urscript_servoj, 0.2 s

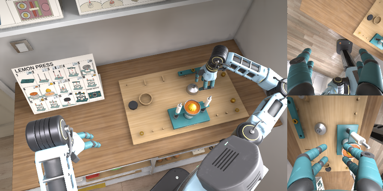R joints 86 94 -74 116 -79 96 53, 373 -399 1089, 3 11 -99, -87 49 3, 38, tips 18 -27 131, 19 27 131, -19 27 131, -19 -27 131. L joints 160 35 -129 73 -42 115 -61, 412 260 1386, 0 0 -100, 0 -100 0, 112, tips 19 66 131, 19 -66 131, -19 -66 131, -19 66 131. Torso joints 755. Base. Camera 173 210 2047, 33 -32 -89, -69 -72 0
servoj([1.4953, 1.6452, -1.2894, 2.0318, -1.3852, 1.6810, 0.9240]) # right
rq_move(169) # right
set_thumb([0.018, -0.027, 0.131]) # right
set_index([0.019, 0.027, 0.131]) # right
set_middle([-0.019, 0.027, 0.131]) # right
set_ring([-0.019, -0.027, 0.131]) # right
servoj([2.7927, 0.6131, -2.2469, 1.2776, -0.7310, 2.0038, -1.0584]) # left
rq_move(0) # left
set_thumb([0.019, 0.066, 0.131]) # left
set_index([0.019, -0.066, 0.131]) # left
set_middle([-0.019, -0.066, 0.131]) # left
set_ring([-0.019, 0.066, 0.131]) # left
set_torso([0.755])
set_base([0.000, 0.000, 0.0000])

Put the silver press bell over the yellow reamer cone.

servoj([1.3815, 1.5130, -1.3751, 1.8500, -1.5465, 1.5543, 0.8512]) # right
rq_move(170) # right
set_thumb([0.018, -0.026, 0.131]) # right
set_middle([-0.019, 0.026, 0.131]) # right
set_ring([-0.019, -0.026, 0.131]) # right
servoj([2.7932, 0.6134, -2.2469, 1.2776, -0.7304, 2.0049, -1.0581]) # left
